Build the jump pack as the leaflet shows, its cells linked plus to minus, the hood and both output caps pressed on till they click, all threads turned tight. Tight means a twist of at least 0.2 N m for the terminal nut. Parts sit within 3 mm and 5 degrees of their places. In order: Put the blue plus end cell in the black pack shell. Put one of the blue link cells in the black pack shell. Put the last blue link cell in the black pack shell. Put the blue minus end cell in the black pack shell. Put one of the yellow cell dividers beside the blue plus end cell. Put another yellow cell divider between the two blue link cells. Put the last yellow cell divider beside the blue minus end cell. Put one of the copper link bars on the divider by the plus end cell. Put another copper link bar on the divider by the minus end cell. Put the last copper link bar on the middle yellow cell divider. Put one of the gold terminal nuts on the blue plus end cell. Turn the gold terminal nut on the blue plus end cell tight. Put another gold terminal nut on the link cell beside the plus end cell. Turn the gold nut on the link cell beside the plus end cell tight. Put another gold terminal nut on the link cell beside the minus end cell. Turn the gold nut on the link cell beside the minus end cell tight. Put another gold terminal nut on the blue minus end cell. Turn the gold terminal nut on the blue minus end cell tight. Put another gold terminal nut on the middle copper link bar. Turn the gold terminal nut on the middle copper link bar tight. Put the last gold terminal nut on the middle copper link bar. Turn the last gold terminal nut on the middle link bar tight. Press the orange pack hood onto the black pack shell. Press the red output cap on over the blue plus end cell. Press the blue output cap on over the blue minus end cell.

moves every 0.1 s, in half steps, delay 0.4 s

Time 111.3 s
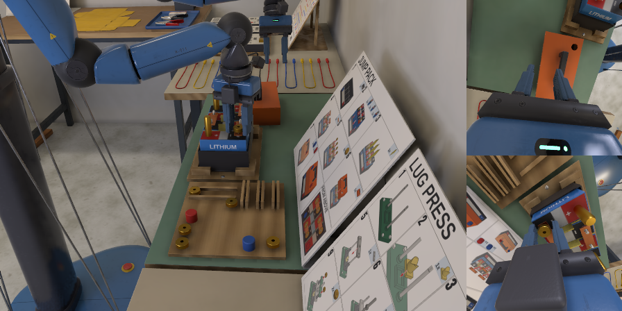C530 R494614475500600500406500533033e416564459 L523602561499591459400500502041e445545571

R500498500500392500500
R500500500500392500500
R500500500500394500500
R500498500498394500500
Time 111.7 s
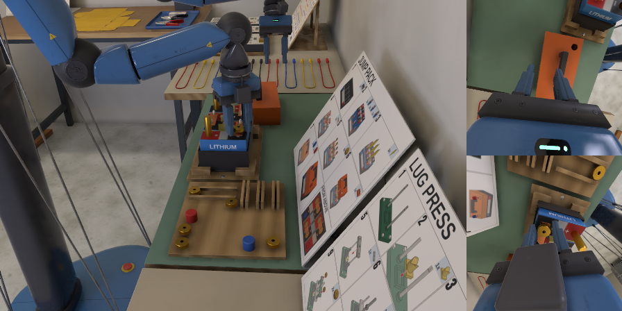C530 R494614475500600500411500454033e416564459 L523602561499591459400500502041e445545571

R500498500498394500500
R500500500500392500500
R500500500500392500500
R500500500500394500500
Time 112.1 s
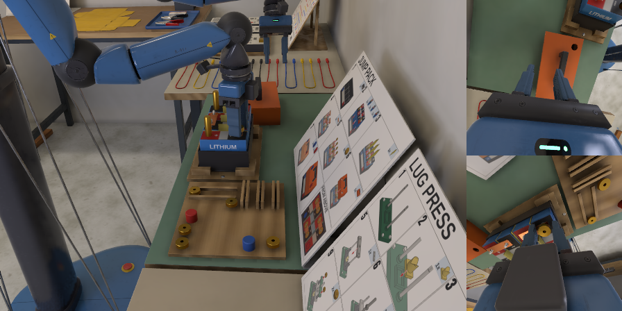C530 R494614475500600500472500404033e416564459 L523602561499591459400500502041e445545571

R500498500500394500500
R500498498500394500500
R498500500500392500500
R498500500500392500500
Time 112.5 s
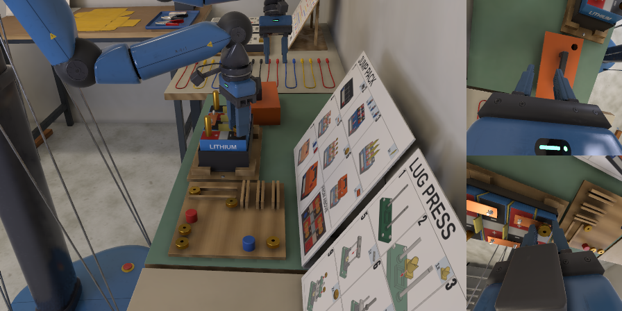C530 R494614475500600500551500414033e416564459 L523602561499591459400500502041e445545571

R500500500500394500500
R500498500500394498500
R500498500500394498500
R498500500498394500500
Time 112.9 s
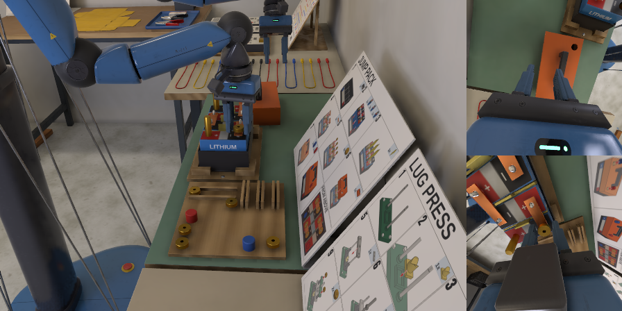C530 R494614475500600500598500478033e416564459 L523602561499591459400500502041e445545571

R500500500498392500500
R500500500500392500500
R500500500500400500480
R500500500500436500500
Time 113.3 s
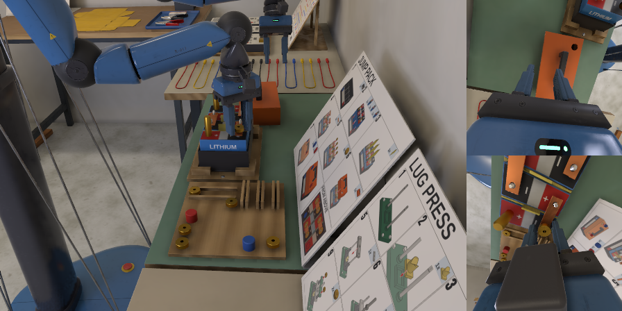C530 R494614475500600500583499555033e416564459 L523602561499591459400500502041e445545571

R500498500500474500500
R500498498500492500500
hold
hold
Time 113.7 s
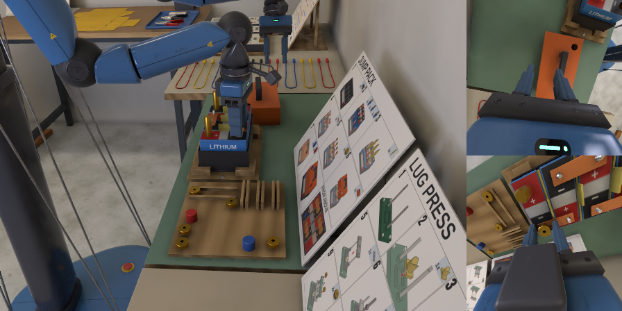C530 R494614475500600500519500598033e416564459 L523602561499591459400500502041e445545571

hold
hold
R498500500
hold
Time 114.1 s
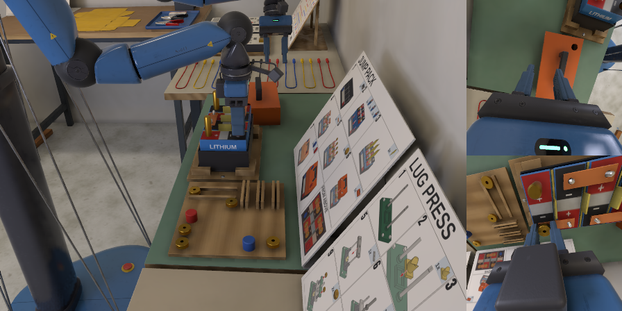C530 R494614475500600500506500600025e417564459 L523602561499591459400500502041e445545571

hold
R496500499
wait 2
R498500500
R498500500500508500500
R498500500500546500500
R498500500500586500500
R498500500500604500500
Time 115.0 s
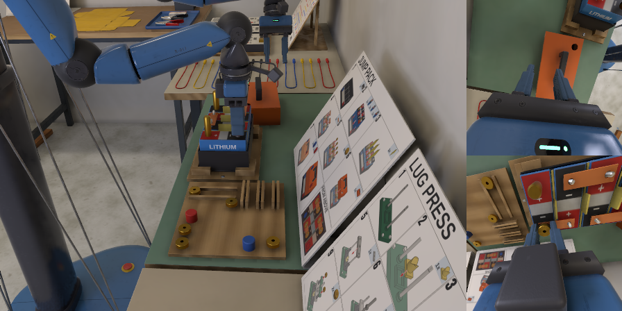C530 R494614475500600500507500600025e416564459 L523603562499591459400500502041e445545571

R498500500500606500500
R498500500500606500500
R498500500500608500500
R498500500500608500500
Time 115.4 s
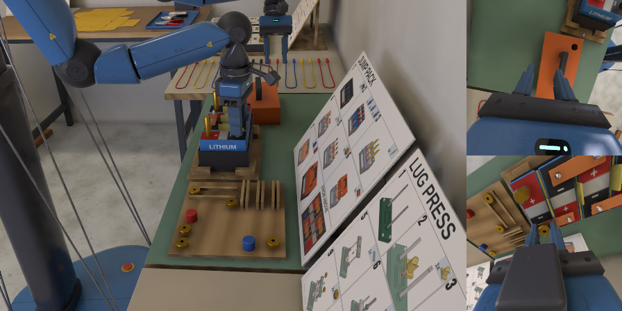C530 R494614475500600500539500592025e416564459 L523602561499591459400500502041e445545571

R498500500500608500500
R498500500502608500500
R498500500502608500500
R498500500500606500500
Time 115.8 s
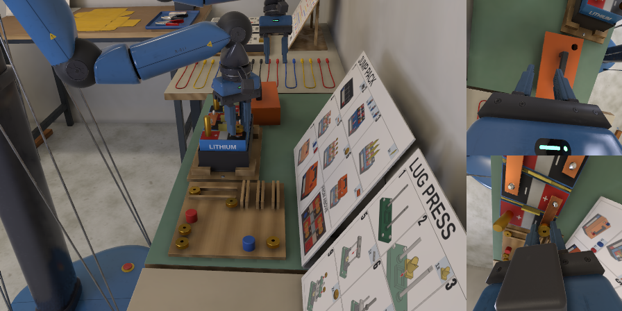C530 R494614475500600500590500544025e416564459 L523602561499591459400500502041e445545571

R498500500500606500500
R500500500500608500500
R500500500500608500500
R500500500500608500500
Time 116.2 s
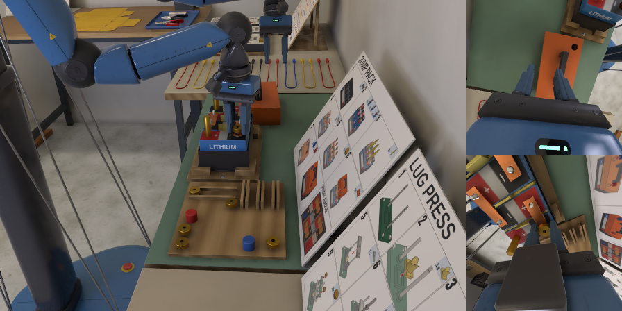C530 R494614475500600500589500455025e416564458 L523603561499591459400500502041e445545571

R500500500500608500500
R500500500500608500500
R500500500500608500500
R500500500500606500500
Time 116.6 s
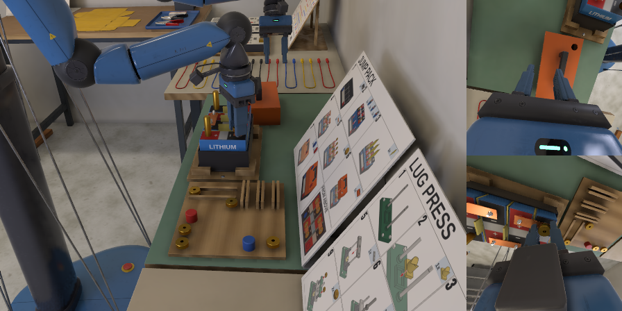C530 R494614475500600500538500408025e416564459 L523602561499591459400500502041e445545571

R500500500500606500500
R500500500500608500500
R500500500500608500500
R500500500500608498500
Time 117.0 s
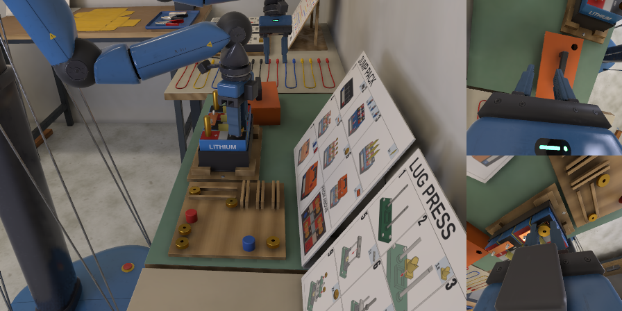C530 R494614475500600500449500414025e416564459 L523602561499591459400500502041e445545571

R500500500500608498500
R498500500500608500500
R498500500502608500500
R498500500502608498500
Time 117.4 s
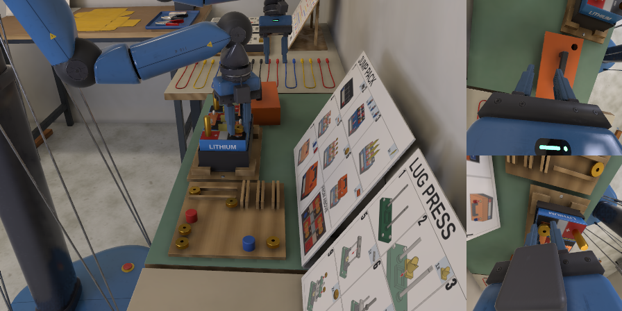C530 R494614475500600500403500477025e416564459 L523602561499591459400500502041e445545571

R498500500500600500510
R498500500500562500508
hold
R498500500500502500500
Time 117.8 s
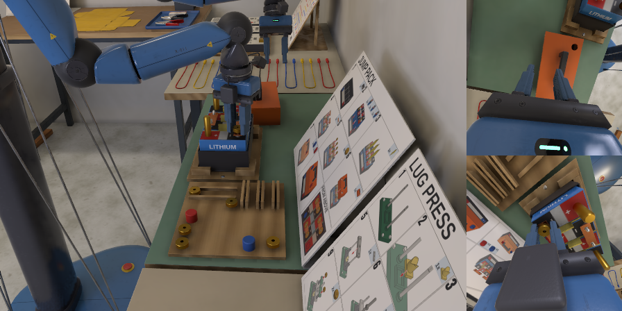C530 R494614475500600500412500547025e416564459 L523602561499591459400500502041e445545571

hold
hold
R502498500500492500500
R500500500500456500500
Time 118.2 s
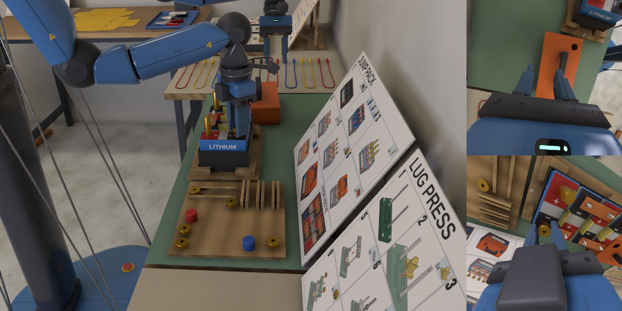C530 R494614475500600500452500588033e416564459 L523602561499591459400500502041e445545571

R500500498500416500500
R500500498500396500500
R500498500500392500500
R498498500500394500500
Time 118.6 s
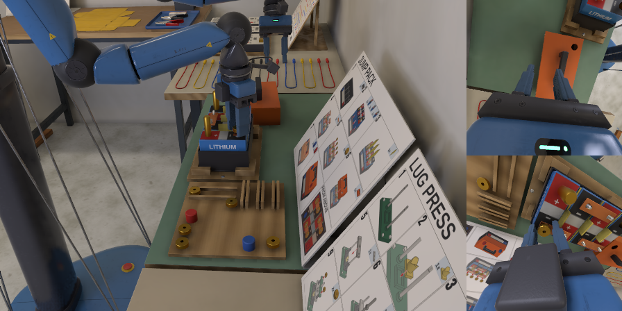C530 R494614475500600500446500584033e416564459 L523602561499591459400500502041e445545571

R500500500500394500500
R500500500500392500500
R500498500500392500500
R500498500500394500500
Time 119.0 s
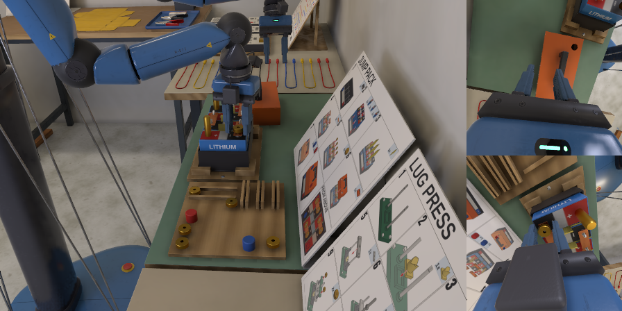C530 R494614475500600500403500523033e416564458 L523602561499591459400500502041e445545571

R500500500500394500500
R498500500500394500500
R498500500500394498500
R500500500500392498500
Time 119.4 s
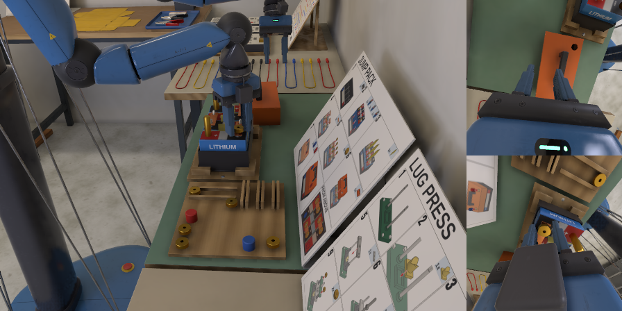C530 R494614475500600500416500445033e416564458 L523602561499591459400500502041e445545571

R500500500498392500500
R500498500498394500500
R500498500500394500500
R500500500500394500500
